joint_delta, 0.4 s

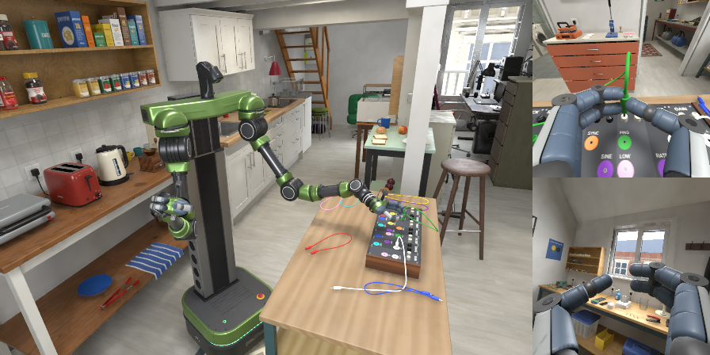R joints 40 3 140 57 -52 28, 501 -467 451, 69 -52 51, -68 -70 22, 21, tips 0 -19 129, 12 18 131, -12 18 131. L joints 18 30 78 49 -49 45, 829 415 167, 89 37 -25, 36 -93 -12, 2, tips 0 14 125, 12 -5 130, -12 -5 131. Torso joints 529. Base. Camera 1325 -802 877, -69 61 -39, 68 74 -5

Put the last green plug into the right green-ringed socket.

R499500500500500500501t500499500i500500500m500500500 L500450433667601268498t500483488i500516488m500518487 B500500500
